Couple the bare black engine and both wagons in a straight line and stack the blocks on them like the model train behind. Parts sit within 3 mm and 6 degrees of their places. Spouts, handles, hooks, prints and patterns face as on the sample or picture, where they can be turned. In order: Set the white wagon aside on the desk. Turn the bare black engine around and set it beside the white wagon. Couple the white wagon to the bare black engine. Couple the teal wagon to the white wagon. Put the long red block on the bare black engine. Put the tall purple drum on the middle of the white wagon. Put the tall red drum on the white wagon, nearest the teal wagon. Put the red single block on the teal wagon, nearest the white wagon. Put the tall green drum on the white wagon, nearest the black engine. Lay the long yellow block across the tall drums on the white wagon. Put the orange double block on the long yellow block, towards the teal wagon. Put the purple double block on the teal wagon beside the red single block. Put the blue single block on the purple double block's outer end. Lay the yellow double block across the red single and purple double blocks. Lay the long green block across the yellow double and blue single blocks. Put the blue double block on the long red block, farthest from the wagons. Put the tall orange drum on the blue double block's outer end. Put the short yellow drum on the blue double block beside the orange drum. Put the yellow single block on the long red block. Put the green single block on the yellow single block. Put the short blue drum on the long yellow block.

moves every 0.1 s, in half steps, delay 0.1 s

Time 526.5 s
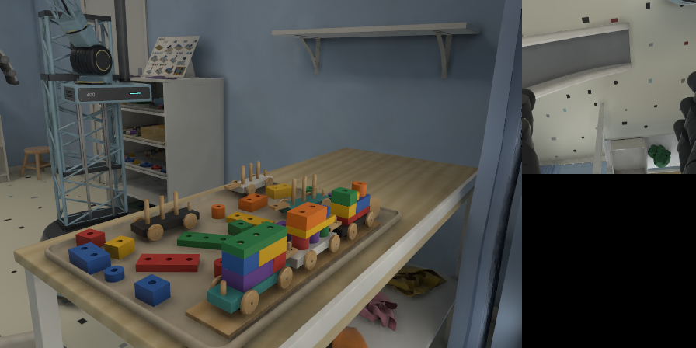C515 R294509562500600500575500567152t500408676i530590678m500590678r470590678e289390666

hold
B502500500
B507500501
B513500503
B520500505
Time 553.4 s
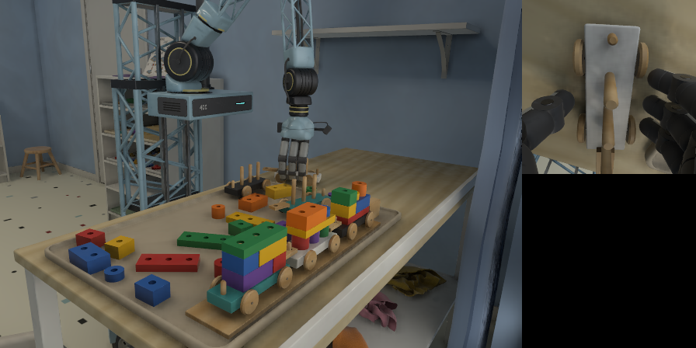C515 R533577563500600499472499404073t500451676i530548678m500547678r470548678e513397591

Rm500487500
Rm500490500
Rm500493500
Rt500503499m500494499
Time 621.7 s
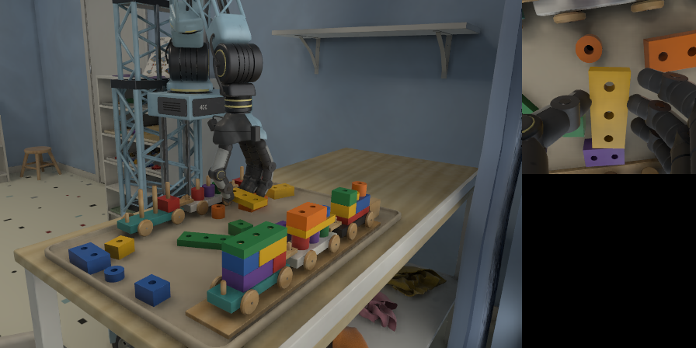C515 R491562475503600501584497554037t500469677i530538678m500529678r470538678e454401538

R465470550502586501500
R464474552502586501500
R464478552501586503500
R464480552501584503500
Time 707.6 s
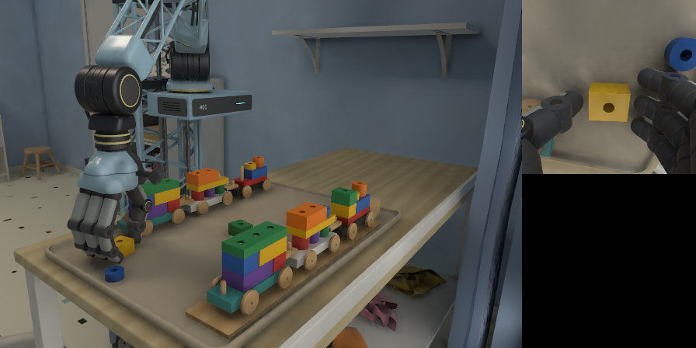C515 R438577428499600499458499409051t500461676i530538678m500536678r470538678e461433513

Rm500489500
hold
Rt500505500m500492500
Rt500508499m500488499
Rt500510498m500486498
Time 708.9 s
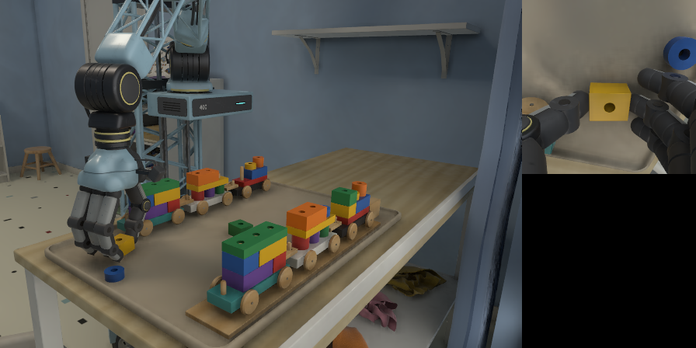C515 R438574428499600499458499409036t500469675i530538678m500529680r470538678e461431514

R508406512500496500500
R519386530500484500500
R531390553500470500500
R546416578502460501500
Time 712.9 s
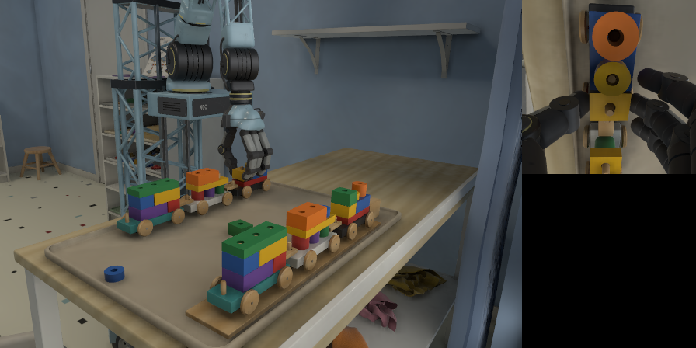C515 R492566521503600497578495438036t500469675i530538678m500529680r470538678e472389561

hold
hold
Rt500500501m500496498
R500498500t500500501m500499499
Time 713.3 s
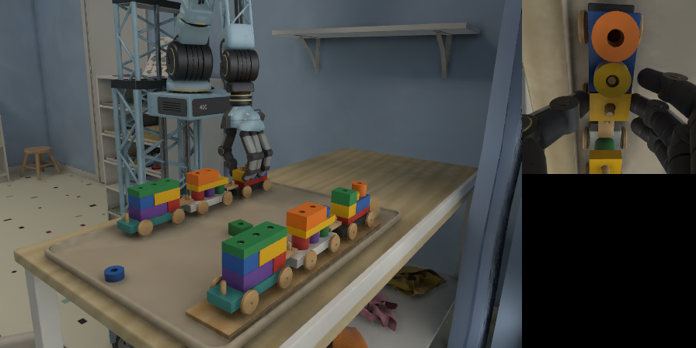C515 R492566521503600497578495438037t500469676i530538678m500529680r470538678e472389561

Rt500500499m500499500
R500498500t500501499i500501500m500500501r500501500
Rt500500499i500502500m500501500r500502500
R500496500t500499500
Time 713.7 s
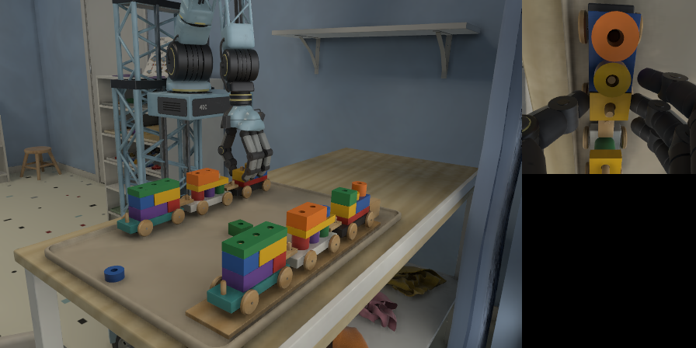C515 R492566521503600497578495438040t500467676i530539678m500531680r470539678e472389561

R500488500t500497500i500504500m500502499r500504500
R500476496t500493500i500505500m500505499r500505500
R498458479500502500500i500503500m500506499r500503500
R500450456i500501500m500506499r500501500
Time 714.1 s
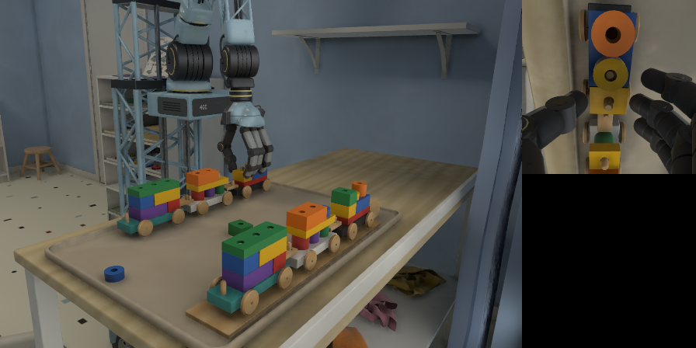C515 R492561519503600496578495438049t500463676i530542678m500535679r470542678e470386565

R503462420500504500500i500498500m500503499r500498500e496502498
R504486392502506501500
R504510377504508502500i500497500r500497500
R503520375502510501500i500497500r500497500
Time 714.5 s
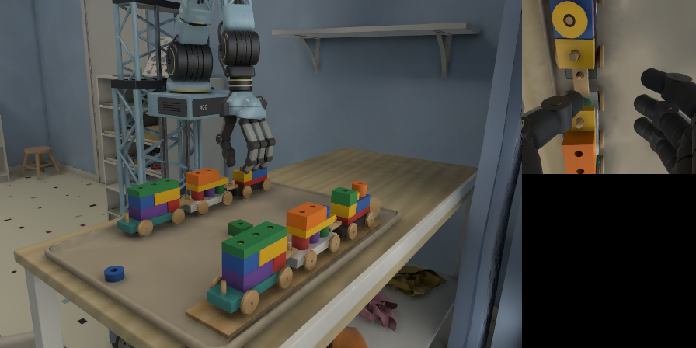C515 R493557496502600498575497434054t500461676i530540678m500538678r470540678e470389559

R503526375499510502500i500497500r500497500
R503526375499510502500
R503528375501508503500
R503530376500508500500
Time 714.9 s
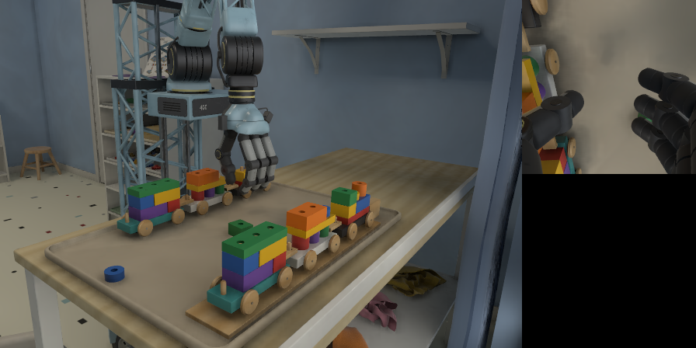C515 R493563470501600500570499429054t500461676i530538678m500538678r470538678e474402543

R502532387500508500500
R502532407
R502528437
R502524466
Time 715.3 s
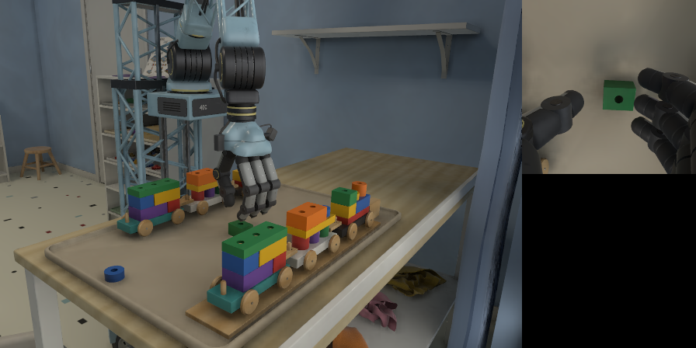C515 R494569453501600500568500427054t500461676i530538678m500538678r470538678e476415530

R501514487
R501504498498502499500
R500498500
hold
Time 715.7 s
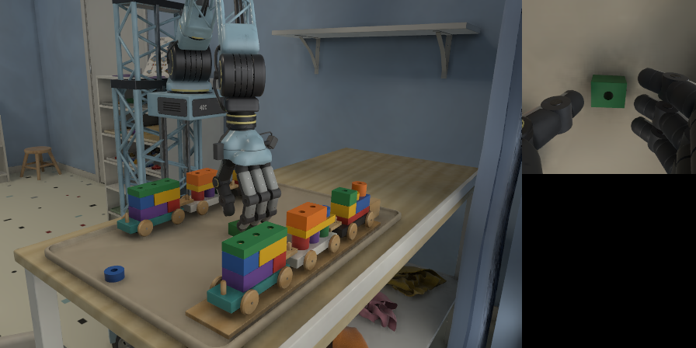C515 R494570452501600499568499426054t500461676i530538678m500538678r470538678e476416529

R500502500
R500514500
R500526500499498502500
R500534500
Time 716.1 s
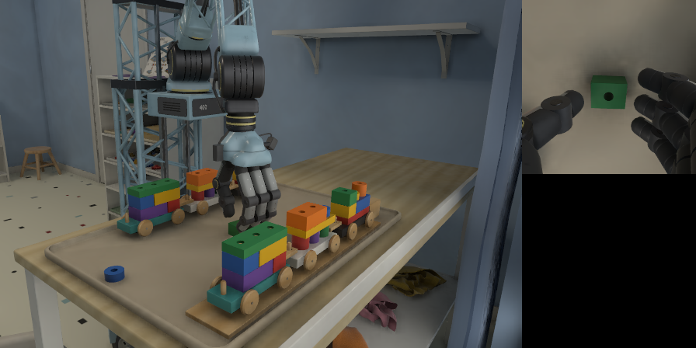C515 R494573452501600499568499427054t500461676i530538678m500538678r470538678e476418528

R502530501
R499518502
R500506500
hold
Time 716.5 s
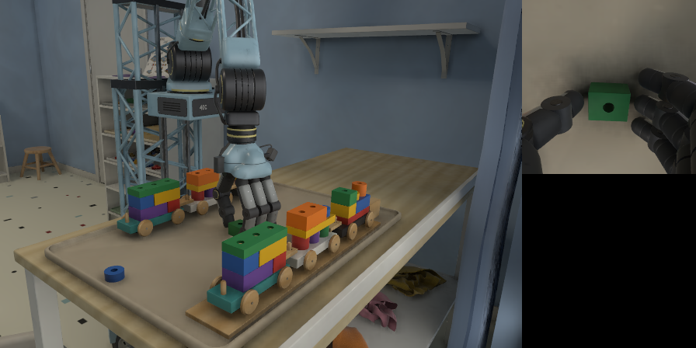C515 R494577452500600499568499427054t500461676i530538678m500538678r470538678e477420526

hold
Rt500509500m500488500
hold
Rm500489500
Rm500494500
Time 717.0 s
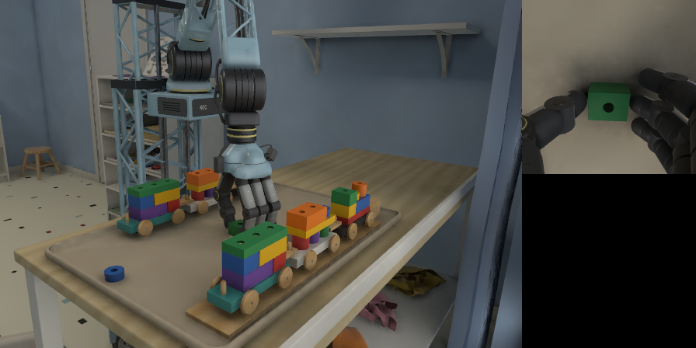C515 R494577452500600499568499427039t500467676i530538678m500529679r470538678e477420526

Rt500505500m500491498
Rt500507500m500487497
Rt500509500m500484496
Rt500511499m500483495
Rt500512498m500483495
Rt500513496
hold
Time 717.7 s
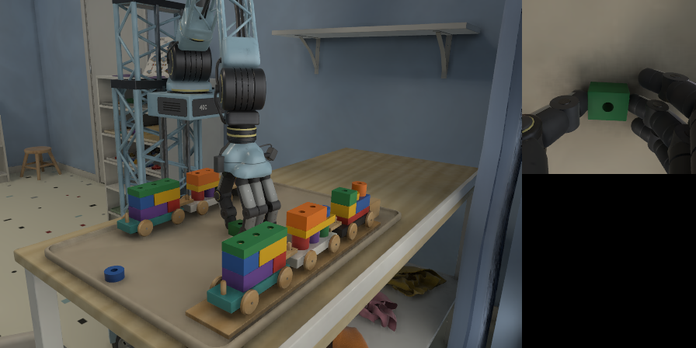C515 R494577452500600499568499427036t500468677i530538678m500528679r470538678e477420526

hold
R500488500
R500474504
R499454526
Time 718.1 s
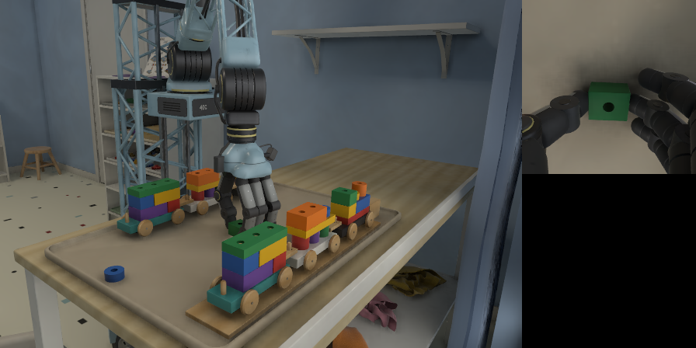C515 R494574452500600499568499427036t500469677i530538678m500528679r470538678e477419527

R500444555500498500500
R499444585500494500500
R497454606500492500500
R496464617502492501500
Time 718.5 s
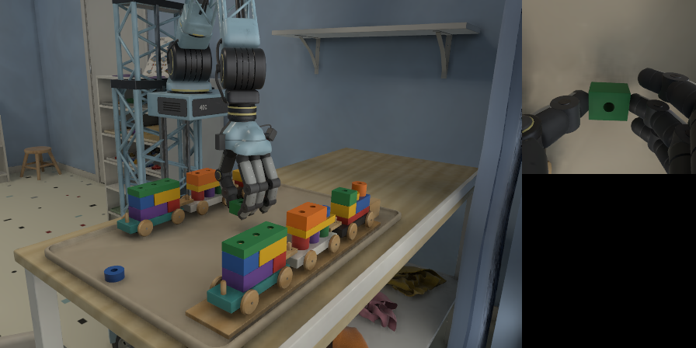C515 R494565465501600498570498429036t500469677i530538678m500528679r470538678e475405539

R496468621502492501500
R498470622502492501500
R498470622502492501500
R498470622504490502500
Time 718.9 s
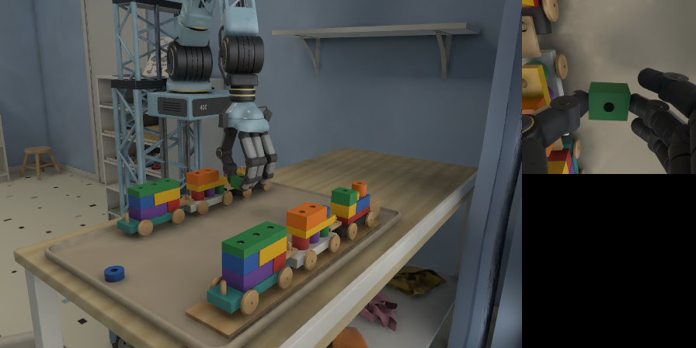C515 R493558489501600498574498433036t500469677i530538678m500528679r470538678e472392555

R497472619504490502500
R498476608
R498478593502496501500
R499484565502496501500
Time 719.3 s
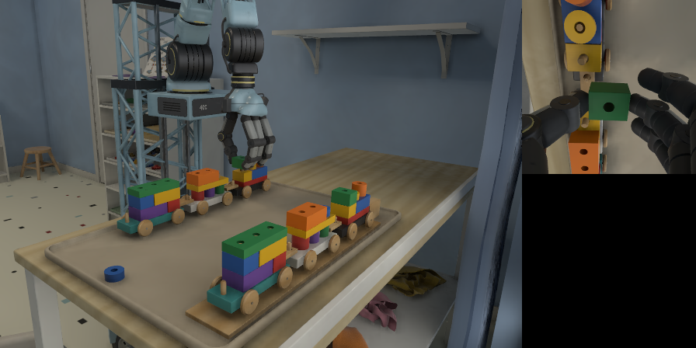C515 R492552515500600499578499437036t500469677i530538678m500528679r470538678e469383570

R500490539
R499496517
hold
R500500500503500499500
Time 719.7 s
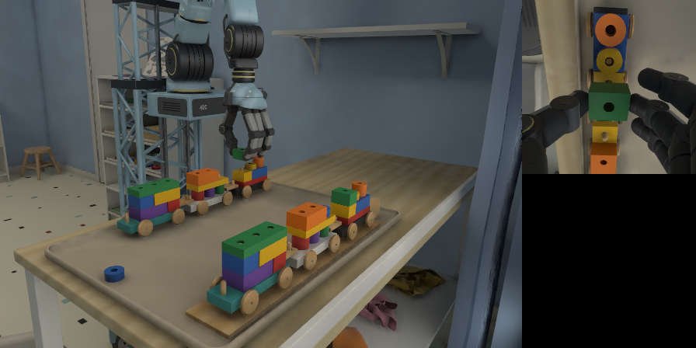C515 R492551521500600499579499438036t500469677i530538678m500528679r470538678e468382574

hold
hold
R498504499
R498508499
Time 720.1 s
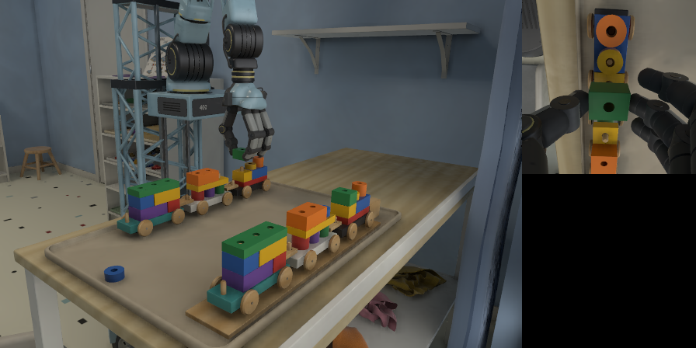C515 R492551521500600500579500438036t500469677i530538678m500528679r470538678e468382573

R498514499498500499500
R499518502
R501522503
R500524500
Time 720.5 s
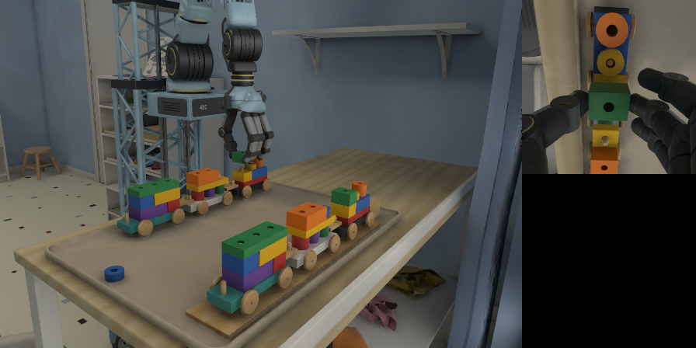C515 R492554521501600499579499438036t500469677i530538678m500528679r470538678e469383571

R500524500
R500522500
R500514500
R500506500
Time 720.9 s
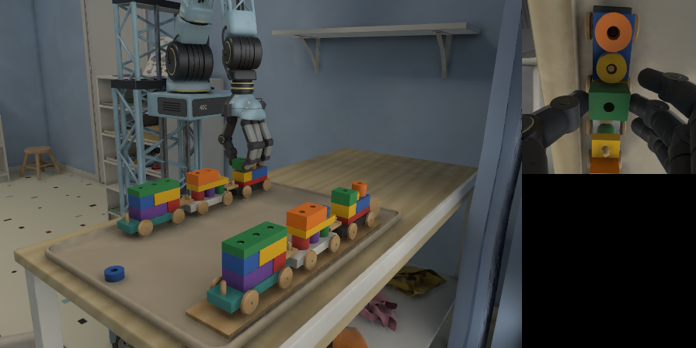C515 R492559521501600499579499438036t500469677i530538678m500528679r470538678e471386567

hold
hold
R500498500t500500499m500498499
Rt500499500m500499500
R500498500i500501500m500501500r500501500
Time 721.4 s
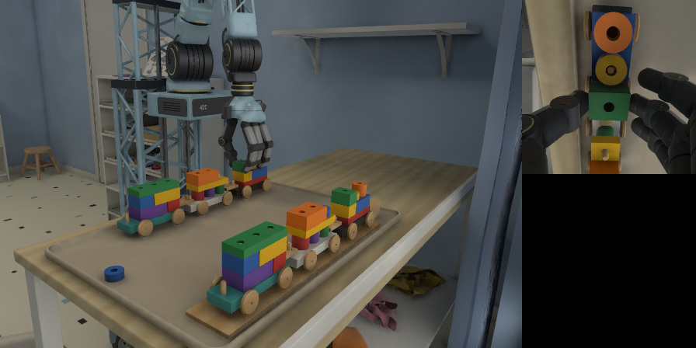C515 R492559521501600499579499438039t500467677i530538678m500530679r470538678e471386567

hold
Rt500499500i500502500r500502500
R500498500i500502500m500501500r500502500
R500486500t500495500i500505500m500505500r500505500
R498472495t500492499i500505500m500508499r500505500
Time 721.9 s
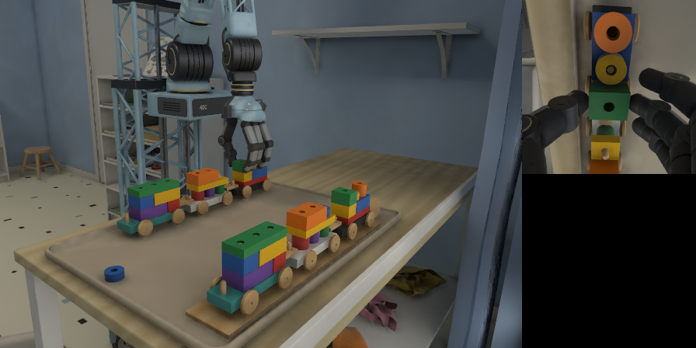C515 R492559521501600499579499438042t500466677i530540678m500531680r470540678e471385568

R491452476t500494499i500503500r500503500
R480444452500498500500m500504499
R464456418500494500500i500499500m500501499r500499500
R453478394500488500500i500498500r500498500
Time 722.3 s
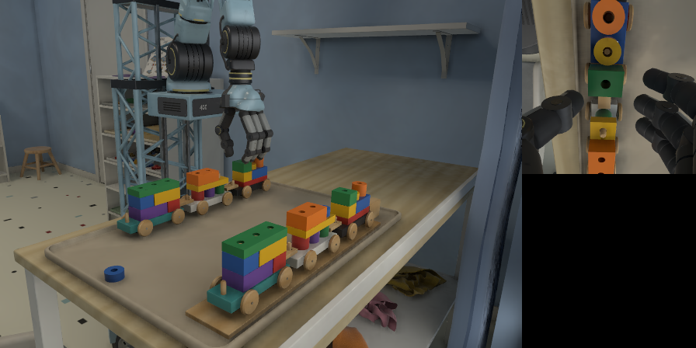C515 R489549514501600499579499439055t500460676i530543678m500538679r470543678e465382571

R449498379500486500500i500497500r500497500
R448508376500484500500i500496500r500496500
R447512378500484500500
R447514378498484499500i500497500r500497500e483542425
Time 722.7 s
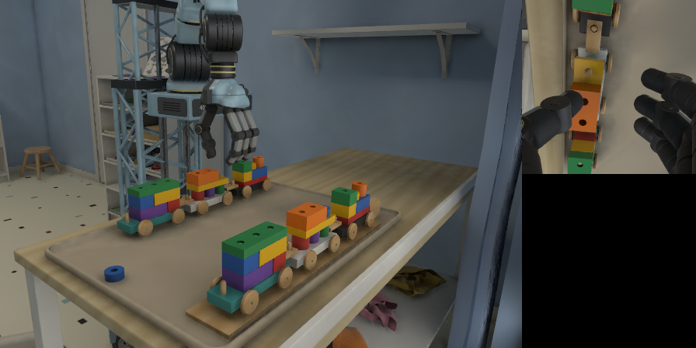C515 R479548489501600500585499448055t500460676i530540678m500538678r470540678e460389556

R447514378498484499500e480544427
R449514379497484501500
R447514378497486501500
R447512378498486499500
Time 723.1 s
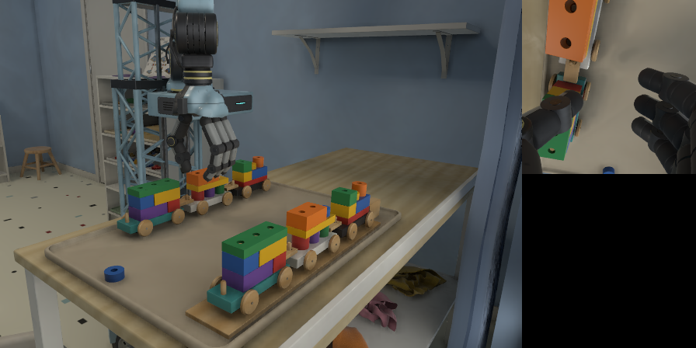C515 R468551463501600500591499458055t500460676i530538678m500538678r470538678e455399540

R449512379496484498500
R448514376496484498500
R449514379498484499500
R449514379498484499500
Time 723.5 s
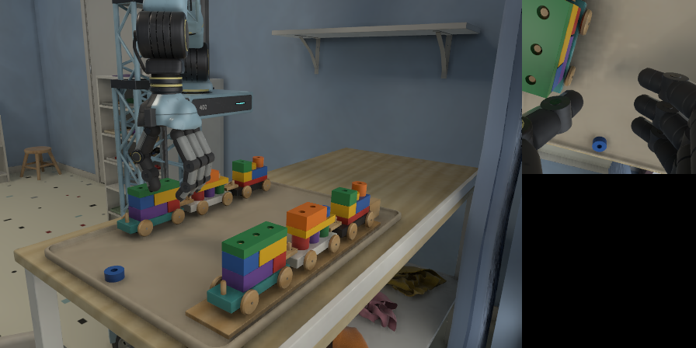C515 R456554435502600500595498470055t500460676i530538678m500538678r470538678e448413525

R449522379498484499500
R451530384498486499500
R460550403498490499500
R469562427496494500500
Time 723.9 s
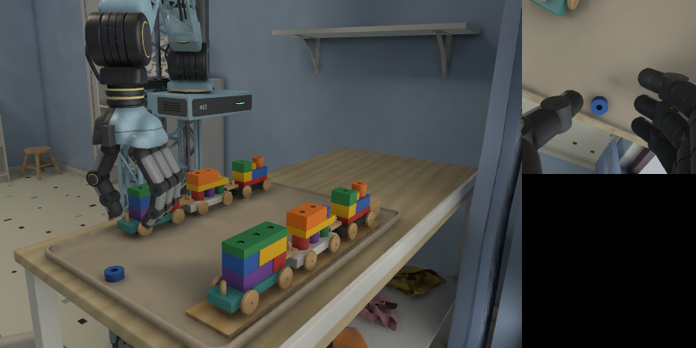C515 R447559413503600501598498479055t500460676i530538678m500538678r470538678e441433511

R484558458
R495542482
R501520498498500499500
R502508501
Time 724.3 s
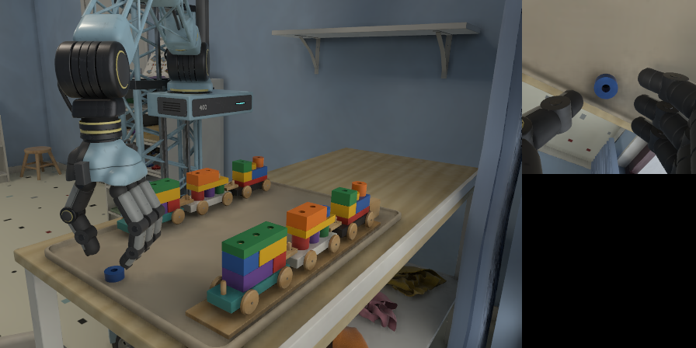C515 R444570405503600500598497481055t500460676i530538678m500538678r470538678e439443506

hold
hold
hold
hold
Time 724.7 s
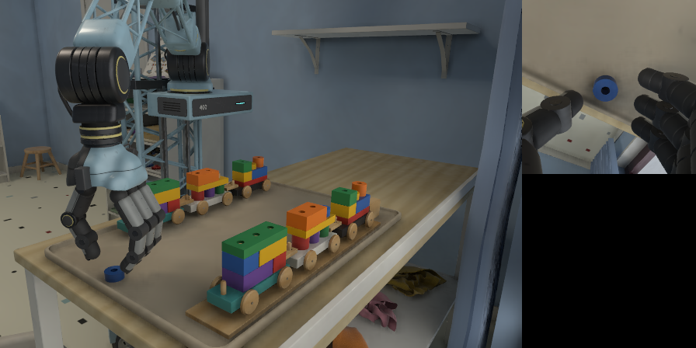C515 R444570405503600499598497481055t500460676i530538678m500538678r470538678e439443506

Rt500503500i500496500m500496500r500496500
Rt500505500i500494500m500495500r500495500
Rm500495500r500495500
R500504500t500504499i500498499m500498499r500498499
R499516502t500512498i500494499m500494499r500494499
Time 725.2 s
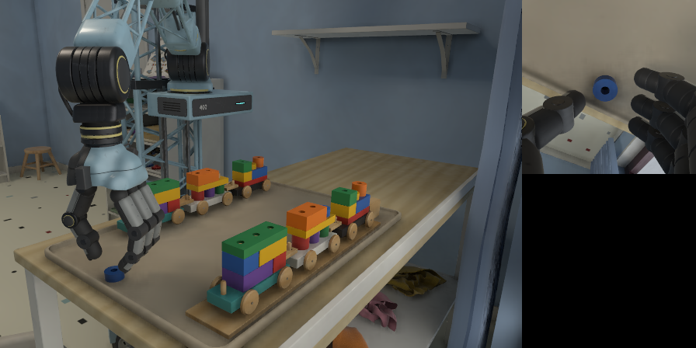C515 R444570405503600499598497481046t500464676i530533678m500533678r470533678e439443506

R499528502t500502500i500499500m500499500r500499500
R500534500t500506499i500496500m500497500r500496500
R500532500t500496501i500502501m500502501r500502501
R500520500i500502500
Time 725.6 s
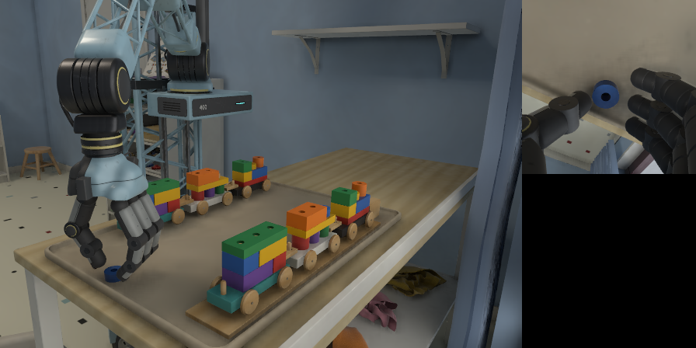C515 R444577405503600500598497481038t500469675i530530678m500531678r470530678e439447504

R500508500r500502500
hold
hold
Ri500504500m500489500r500504500
Rt500510500
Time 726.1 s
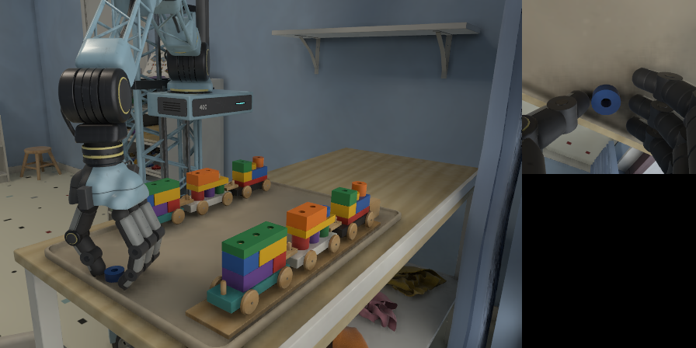C515 R444578405503600499598497481042t500467676i530532678m500532678r470532678e439447504

Rt500511500
hold
Ri500501500m500496499r500501500
Rm500493498
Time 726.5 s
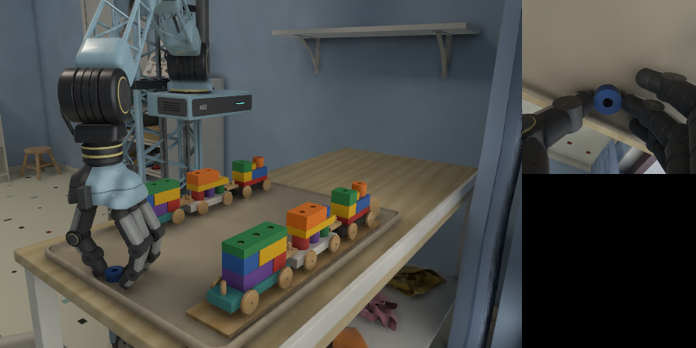C515 R443577405502600499598497481028t500473676i530536678m500524679r470536678e439447504

Rm500491497
Rm500488497
Rm500487496
Rm500485495
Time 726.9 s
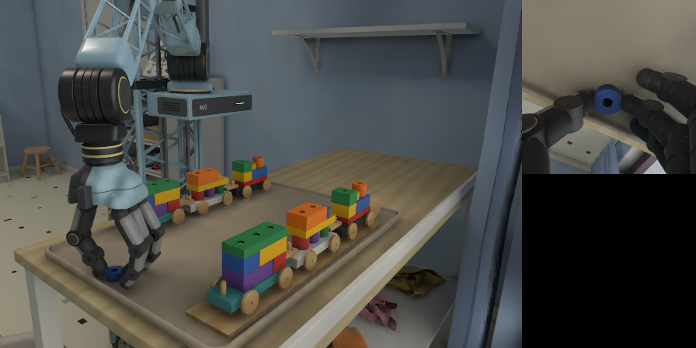C515 R443577405502600499598498481026t500472677i530536678m500522679r470536678e439447504

R502502501m500485495
Rm500485495
R502500501
R500490500
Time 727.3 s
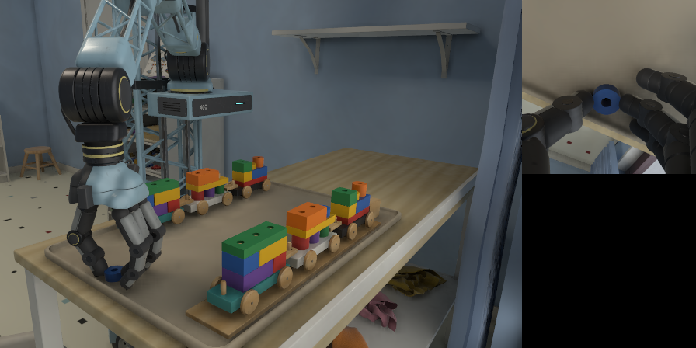C515 R444577405503600499598497481026t500471677i530536678m500520678r470536678e439447504

R501472503
R504442511
R508422526500502500500
R518414552500508500500
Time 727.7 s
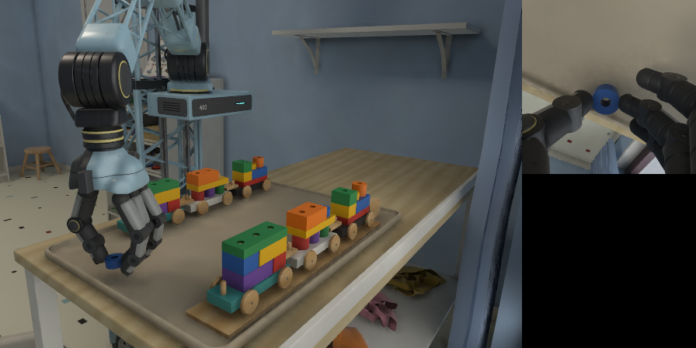C515 R444567408503600499598497481026t500471677i530536678m500520678r470536678e440439508

R528424580500512500500
R536442601502516501500
R540462612502518501500
R544476618502518501500
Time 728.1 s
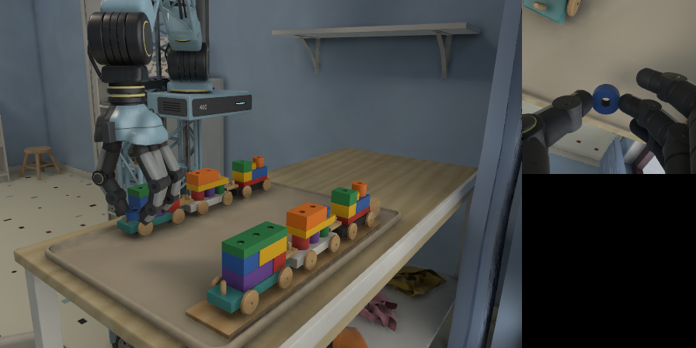C515 R452554430502600498595497469026t500471677i530536678m500520678r470536678e444418521

R543482620502518501500
R543482620502518501500
R543484620503518499500
R543482620503518499500
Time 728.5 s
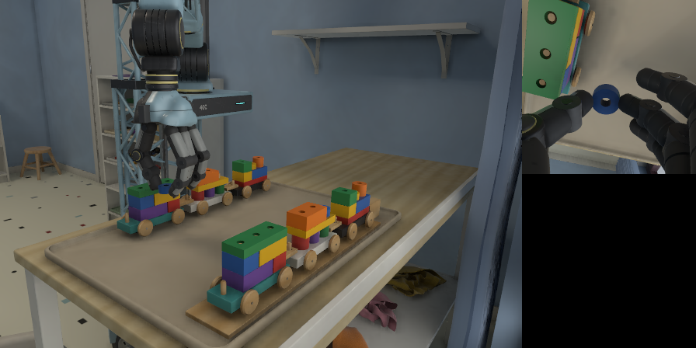C515 R460551452502600498591497458026t500471677i530536678m500520678r470536678e450402536

R543482620502518501500
R544482618502518501500
R542484617503518499500
R542486617503516499500
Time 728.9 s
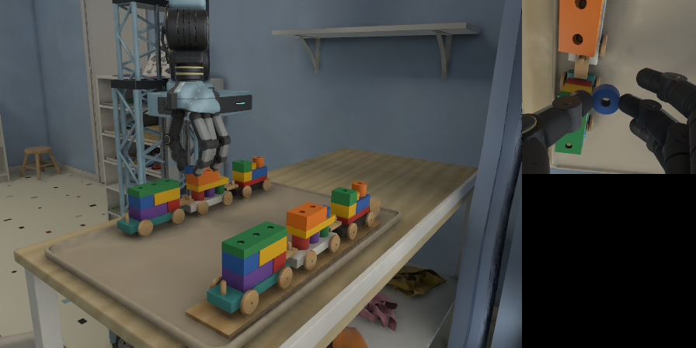C515 R468548477502600497584497446026t500471677i530536678m500520678r470536678e455390552

R540490616504516502500
R538502607504512502500
R531514588502508501500
R519524555
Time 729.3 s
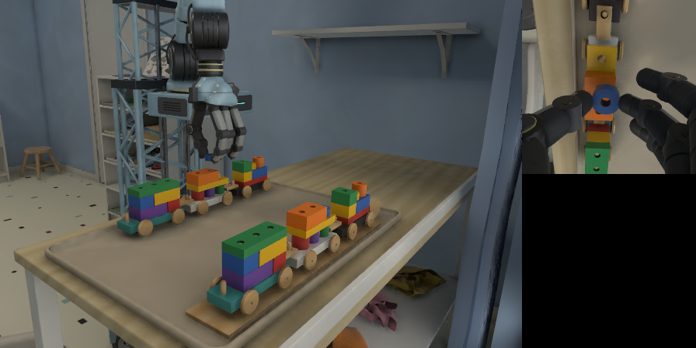C515 R476548499501600498579498439026t500471677i530536678m500520678r470536678e460384565

R510526526
R505518509
hold
hold
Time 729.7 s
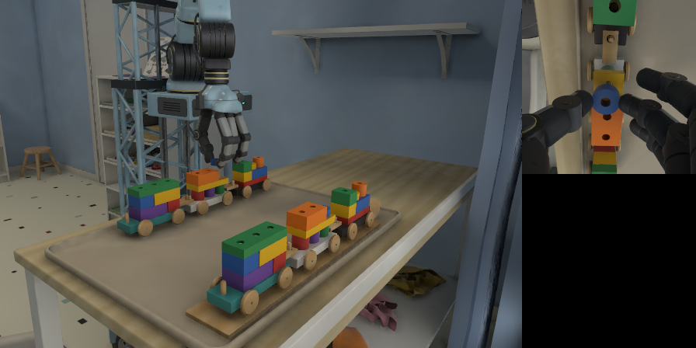C515 R477552502501600498579498439026t500471677i530536678m500520678r470536678e461385564

hold
hold
hold
R501502498502502501500
R503506497
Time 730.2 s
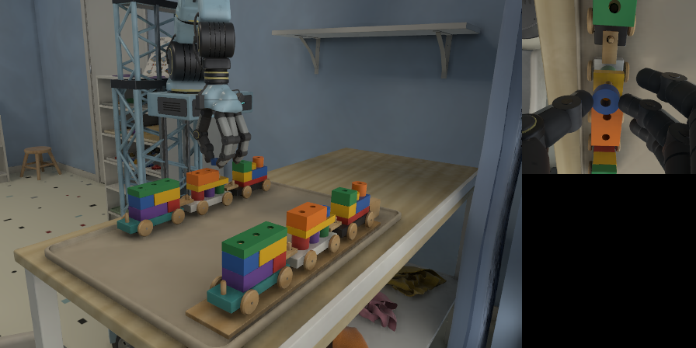C515 R477552502501600499579498438026t500471677i530536678m500520678r470536678e461385563

R503506497503500503500
R503506497503500503500
hold
hold
